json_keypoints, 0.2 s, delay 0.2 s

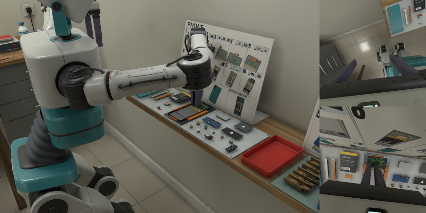R 493 -135 24, 0 0 -100, 16 -99 0, 11. L 234 281 218, 0 0 -100, 0 -100 0, 128. Base. Camera -87 -1009 569, 38 79 -47, 89 -45 -4
{"right": {"points": [493.6, -134.9, 143.9, 490.6, -119.0, 23.9, 495.8, -150.0, 23.8]}, "left": {"points": [234.3, 281.2, 337.9, 234.3, 207.2, 218.0, 234.4, 355.2, 217.9]}, "base": [0.0, 0.0, 0.000]}

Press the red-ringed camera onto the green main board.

{"right": {"points": [493.8, -134.7, 135.6, 490.6, -118.9, 15.7, 495.8, -150.1, 15.6]}, "left": {"points": [234.6, 281.1, 337.8, 234.6, 207.1, 217.8, 234.6, 355.1, 217.8]}, "base": [-0.2, 0.0, 0.000]}
